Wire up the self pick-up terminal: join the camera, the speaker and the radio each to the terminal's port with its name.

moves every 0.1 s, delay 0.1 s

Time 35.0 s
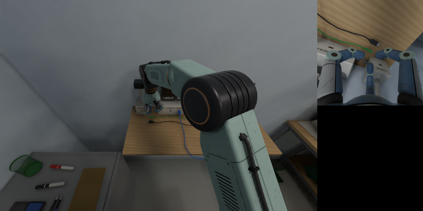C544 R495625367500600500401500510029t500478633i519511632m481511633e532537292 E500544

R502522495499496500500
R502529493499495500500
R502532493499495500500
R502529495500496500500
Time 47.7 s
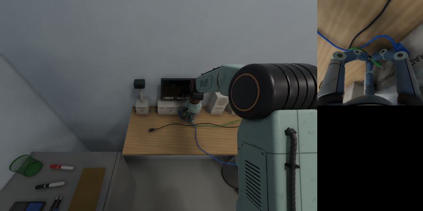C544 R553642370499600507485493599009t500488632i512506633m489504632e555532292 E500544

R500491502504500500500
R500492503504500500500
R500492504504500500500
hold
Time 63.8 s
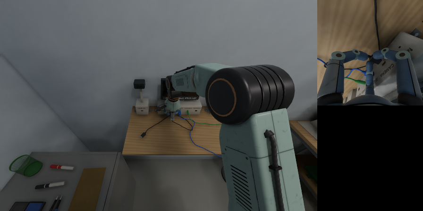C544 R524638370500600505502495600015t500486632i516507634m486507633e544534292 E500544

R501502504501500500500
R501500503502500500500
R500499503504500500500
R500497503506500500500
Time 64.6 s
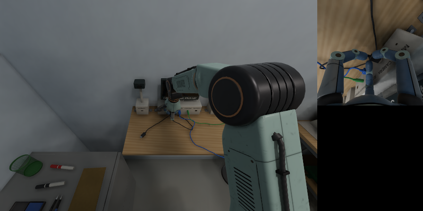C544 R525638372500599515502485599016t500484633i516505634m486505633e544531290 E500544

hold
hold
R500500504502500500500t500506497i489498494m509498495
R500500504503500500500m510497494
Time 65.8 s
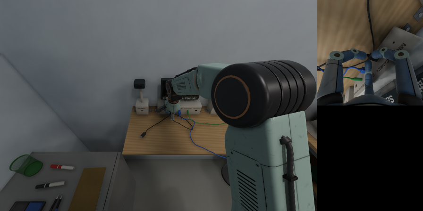C544 R525637373500597522501478597016t500482634i515504634m486503633e544530289 E500544

hold
hold
R500500502t500508496i491498494m509498495
R500500500t500506496i494500495m506500496
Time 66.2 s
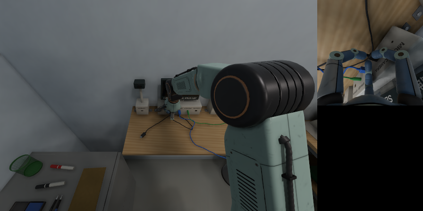C544 R525637374500597523501477597016t500482634i515504634m486503633e544530289 E500544

R500498495t500499498i500503498m499504498
R500495490500499500500t500495500i504506499m495506500
R497490486499495500500t500493501i505506500m494507500
R494486486499489500500i505505501m495505501
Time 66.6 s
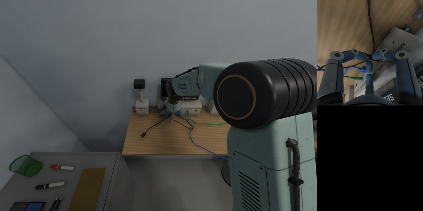C544 R524636371500597523501477597017t500482632i515506632m486506631e545528286 E500544

R489484487498481499500
R485484488497474499500
R483488490497471500500
R483492491497469500500
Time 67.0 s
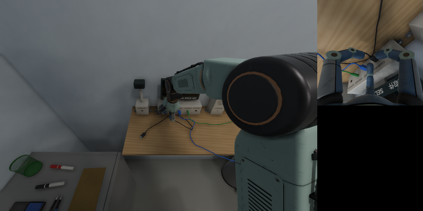C544 R520629365495598520474479594029t500478633i519511633m481511633e545524281 E500544

R482495490497468499500
R482497490497469498500
R481499490497469498500
R481500490498468498500
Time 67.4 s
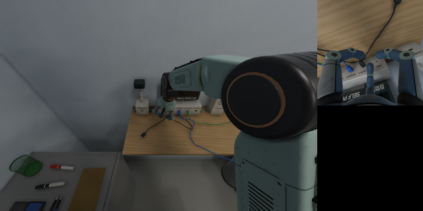C544 R513627361490599514438483577029t500477633i520511633m481511633e544524280 E500544

R482500490498468498500
R482499490498469498500
R482499490499469498500
R482500490499469497500
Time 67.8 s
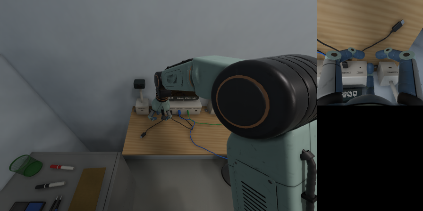C544 R503627356489599504407488534029t500477633i520511633m481511633e541526282 E500544

R482501490499469497500
R481500490500470497500
R481500490500469497500
R482499490500469498500
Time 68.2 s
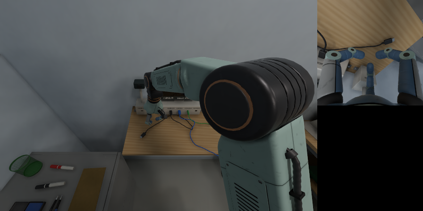C544 R495627352493600499401493487029t500477633i520511633m481511633e536527282 E500544

R482499490501469498500
R482498489501470498500
R482497489501471498500
R484497491502473498500
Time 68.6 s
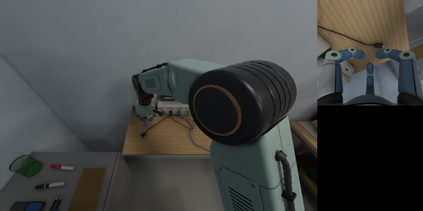C544 R487626347497600498418497443029t500477633i520511633m481511633e532528281 E500544

R488498493502479499500
R492498496501487499500
R496499498500494500500
hold
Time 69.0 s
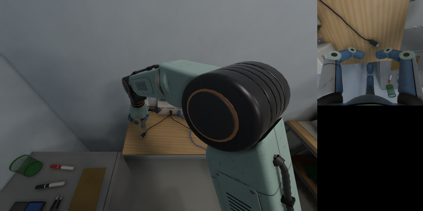C544 R482625344500600500439500421029t500477633i520511633m481511633e529528280 E500544

hold
hold
hold
R501506500
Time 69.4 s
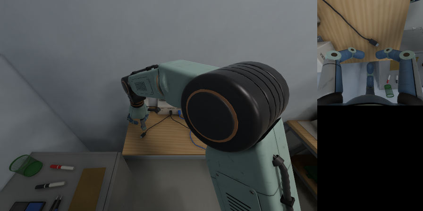C544 R482625344500600500441500419029t500477633i520511633m481511633e529528280 E500544

R502514500
R504523500500501500500
R505530499500502500500
R504531500
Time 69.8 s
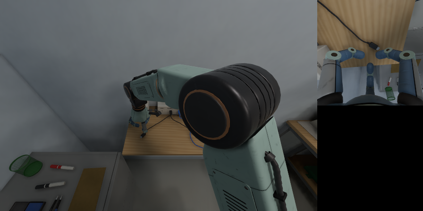C544 R483633344500600500440500420029t500477633i520511633m481511633e529529281 E500544

R503528500500501500500
R502523500
R501518500
R500512500
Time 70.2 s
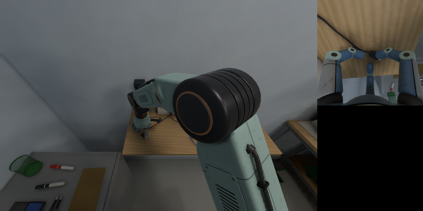C544 R484644343500600499439500421029t500477633i520511633m481511633e527532285 E500544

R500507500
hold
hold
Rt500506500i496498500m504497500
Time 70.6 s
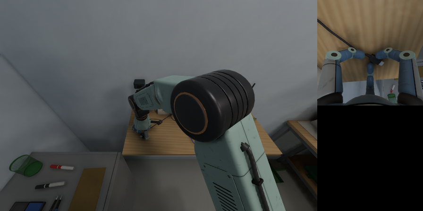C544 R484647344500600500439500421029t500478633i520511633m481511633e526534286 E500544

hold
Ri496498500m504497500
Rt500504500i496497500m505498500
Rt500503500i496497500m504498500
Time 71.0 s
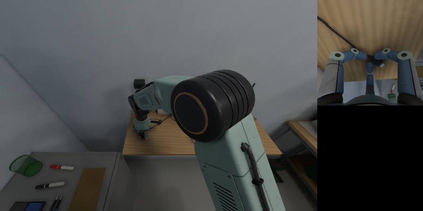C544 R484647344500600500439500421020t500483633i516510633m484509633e526534286 E500544

Rt500500499i498499499m502499499
Rt500502498i494497497m505497497
R500501500t500504497i492496495m508496495
hold
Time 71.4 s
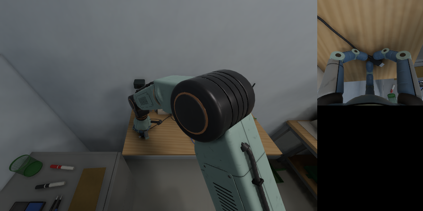C544 R484647344500600500439500421017t500485632i515508633m485507633e526534286 E500544

hold
hold
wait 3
R500497500
R500493500
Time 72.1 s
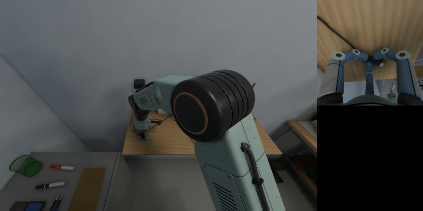C544 R484647343500600500439500421015t500486631i515507633m485507633e526534286 E500544

R500488500500502500500
R500485501500504500500i492497495
R499485502500510500500
R498487503500516500500
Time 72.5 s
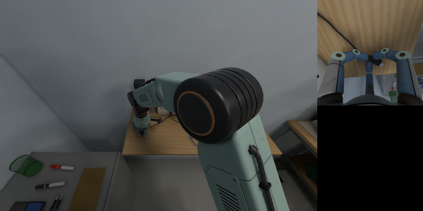C544 R484641344500600500435500424015t500486631i515507633m485506633e527532284 E500544

R498490505500521500500
R498492506500525500500
R498494506499526500500
R497494506500526501500
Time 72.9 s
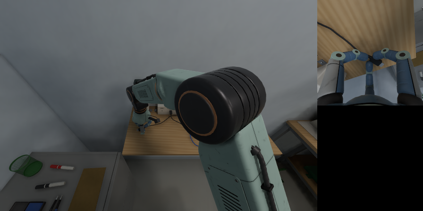C544 R483637346500600500414500450015t500486631i515507633m485506633e527531284 E500544

R498495506500527501500
R498495506500527500500
R498496506500526500500
R498496506500526501500
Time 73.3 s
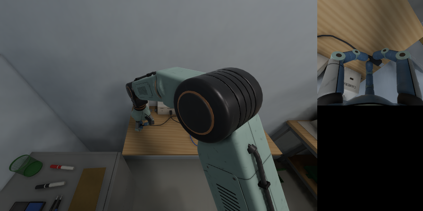C544 R482635348499600500401499484015t500486631i515507633m486506633e527532285 E500544

R498497506500527501500
R498497506501527500500
R498499506501527500500
R497500506500526501500
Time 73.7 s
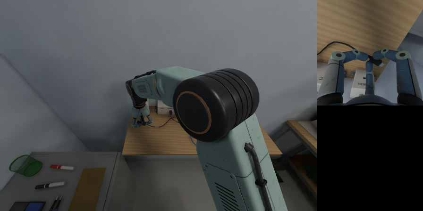C544 R481634351498600501403498524015t500486631i515507633m486506633e527533286 E500544

R497501506500526501500
R498501506501527500500
R498502506501527500500
R498502505501526500500
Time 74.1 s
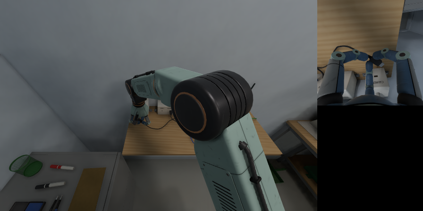C544 R480634354498600502424497565014t500486631i515507633m486506632e526534287 E500544

R498502505501526500500
R497502506501527501500
R497502506501527501500
R498502506501527500500
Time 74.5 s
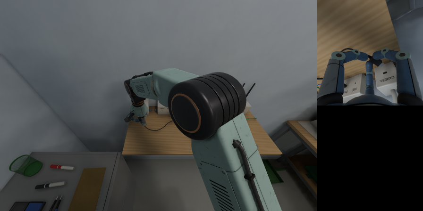C544 R479635357498600504456496589014t500486631i515507633m486506632e525536288 E500544

R498502506501526500500
R498502507501524500500
R498503510501518500500
R499505512500513500500
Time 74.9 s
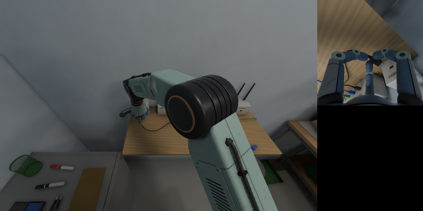C544 R478636360500600505491495599014t500486631i515507633m486506632e524538290 E500544

R500506513500507500500
R500506513500503500500
R500504511
R500503507
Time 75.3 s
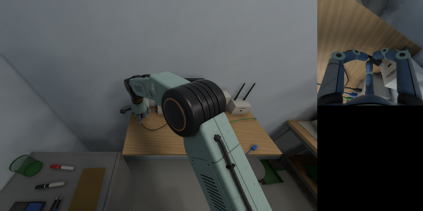C544 R478638365501600505501495600014t500486631i515507633m486506632e522543294 E500544

hold
hold
hold
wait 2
R499502503500497500500
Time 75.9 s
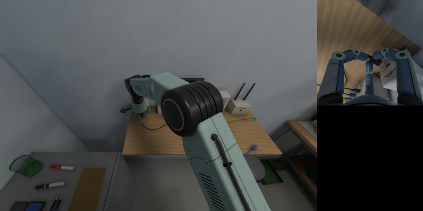C544 R478639366501600505501495600015t500486631i515507633m486506632e522545295 E500544

R499504505500495500500
R499503506
R500501506
R500500505
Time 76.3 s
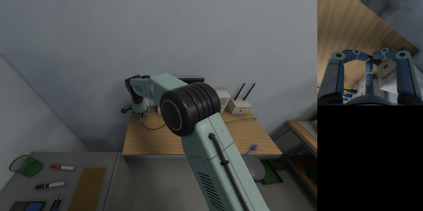C544 R478640368500600505497495600015t500486631i515507633m486506633e521547296 E500544

R500500504
R501501503501500500500
R502501503
R501499503502500501500
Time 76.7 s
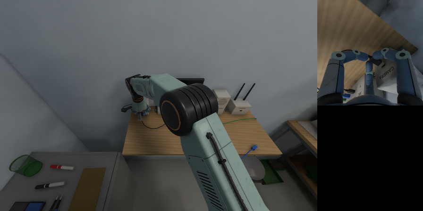C544 R478640370500600506497495600015t500486631i515507633m486506633e521548297 E500544

R500498502504500501500
R500495502505500500500
R500493502506500500500
R500494503507500500500
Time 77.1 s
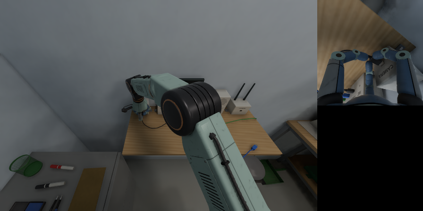C544 R478639371500599510497490599015t500486631i515506633m485505633e522546296 E500544

R500496504507500500500
hold
R500499503502500500500
hold
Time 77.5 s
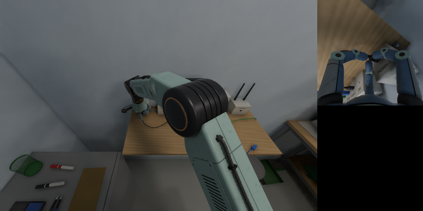C544 R478638372500598518497482598015t500485632i515505633m485505633e523542293 E500544

hold
hold
R499499503501501500500
R499500504502502500500t500506497i488497493m511497493
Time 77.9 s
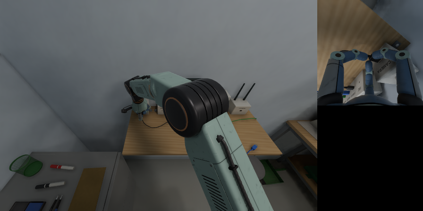C544 R478638372500598519497481598015t500485631i516505633m485505633e523542293 E500544

R499500505503502501500t500508496i487496492m513496492
R500499506503501501500
R500498506503500500500m513497492
R500498507
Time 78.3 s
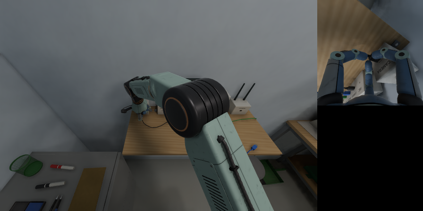C544 R478638372500598521499479598015t500484632i515504633m486504633e523542293 E500544

R500498507i488498493m512498493
R500498508t500508495m511499493
Rt500508496i489499494
Rm511499494
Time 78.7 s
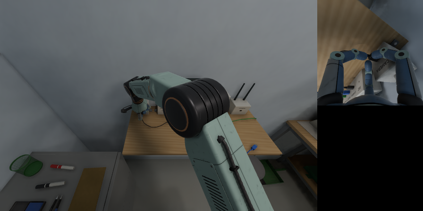C544 R478637373500597523499477597015t500484633i515504633m485503633e523542293 E500544

Rt500507496m510499494
hold
Ri490499494
hold
R500500504t500507497i491498495m509498495
R500500502t500504498i494500496m506500496
R500500500t500500499i498502498m501503498
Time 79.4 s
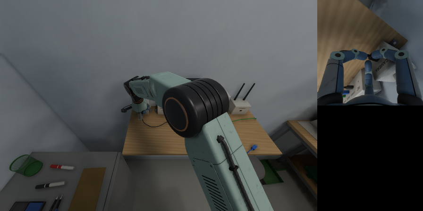C544 R478637374500597523499477597015t500484633i515504633m486503633e522542293 E500544

R500498495t500497500i501504500m498505500
R502495490i502504500m497505500
R509490486500502500500t500496501i502504501m497504501
R519484485500504500500t500499500
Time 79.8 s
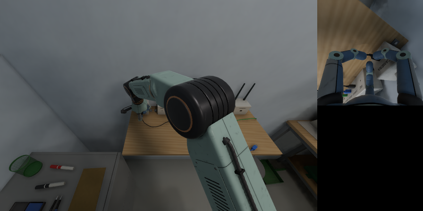C544 R478636371500597523499477597018t500482632i515507632m485507632e523539291 E500544

R533483486499507500500m500501500
R545483487499510500500
R552486489499512500500
R555491491498512500500
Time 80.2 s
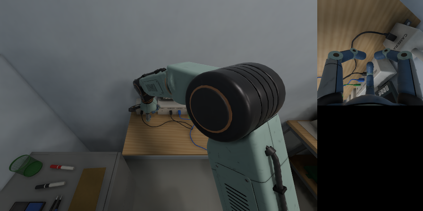C544 R495628364502597523511477597022t500481632i516509633m483509633e532529283 E500544

R557496493498512499500
R557499494498512499500
R557500494498513500500
R557500495499513500500
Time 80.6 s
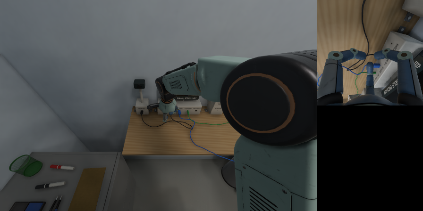C544 R517627361505598520527479594022t500481632i517509633m483509633e543523278 E500544

R558500496499513499500
R558500497499513499500
R557500498499512500500
R557500499499512500500
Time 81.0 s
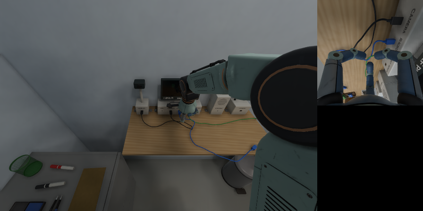C544 R546627359509598517547481586022t500481632i516509633m483509633e551520275 E500544

R558500499499513500500
R559500500499513500500
R558500501499512500500
R557500502499512500500
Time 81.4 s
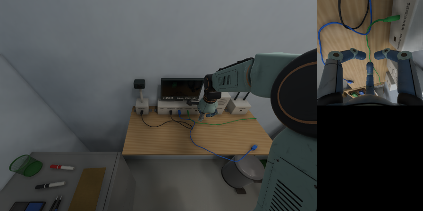C544 R569627358510598515561482577022t500481632i516509633m483509633e558520275 E500544

R557500503499513500500
R558500503499513500500
R557500504499512500500
R558500505499512500500
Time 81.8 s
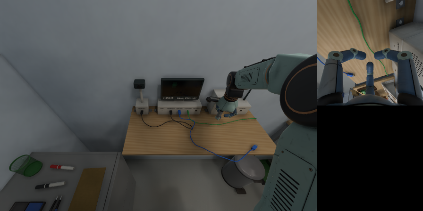C544 R598627359512599510576485563022t500481632i516509633m483509633e567523279 E500544

R558500506500513500500
R558500506500513499500
R557500506499512500500
R558500508499512500500
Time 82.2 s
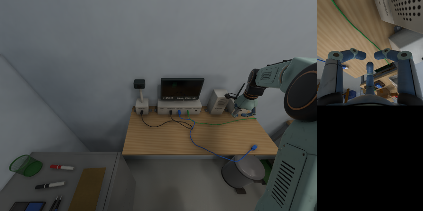C544 R623627362512599507587486547022t500481632i516509633m483509633e578529285 E500544

R558503510500513500500
R555506510500512500500
R552509511500511500500
R548511511500510500500
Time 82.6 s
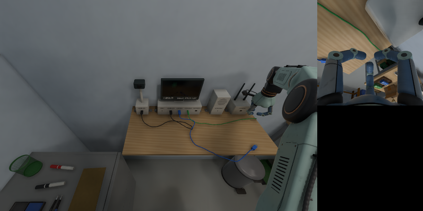C544 R645628365512599504594488532022t500481632i516509633m483509633e592542293 E500544

R536510509500508500500
R522507506501505499500
R511503503
hold
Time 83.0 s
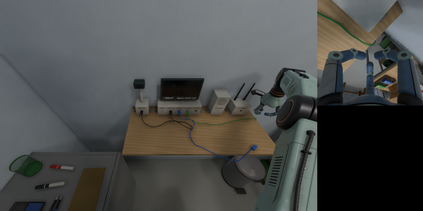C544 R662632369512599502597488520022t500481632i516509633m483509633e603558298 E500544

hold
R499500500500500500500
hold
R500500500
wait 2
R500506500502501500500
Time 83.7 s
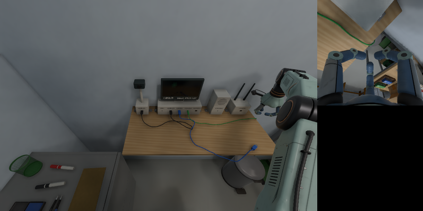C544 R663632369512599502597488520022t500481632i516509633m483509633e603559298 E500544

R499513500503502501500
R499521499504502501500
R499526499504501501500
R499524499503501501500
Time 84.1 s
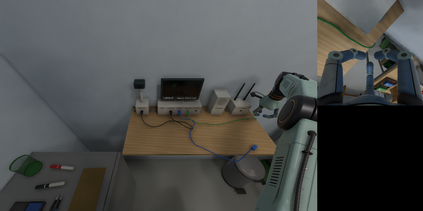C544 R662636369511599505598488518022t500481632i516509633m483509633e603558298 E500544

R500520500
R499514499
R497508497
R493503493
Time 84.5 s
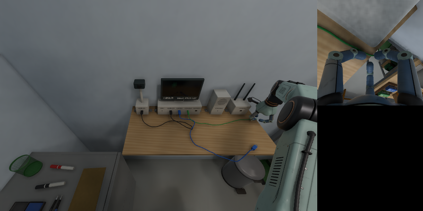C544 R662646368510599508598489516022t500481632i517509633m483509633e604559298 E500544

R489501488t500499501
R486501485
R484501483t500498502
R483501482t500497502
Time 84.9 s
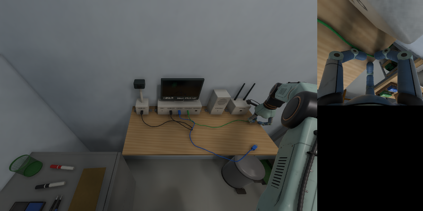C544 R658647364511599509598488516021t500483631i516509633m483509633e601552295 E500544

R483501482
R483501482t500496503
R483501483
R482501486t500496503
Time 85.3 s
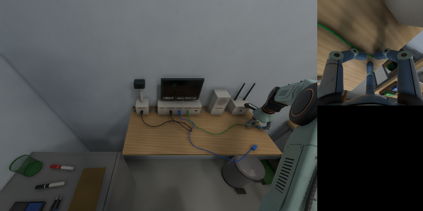C544 R651647357511599509598488516021t500483631i516509633m483509633e596543291 E500544

R480501489t500495503
R478501492
R476501493t500495503
R476501494
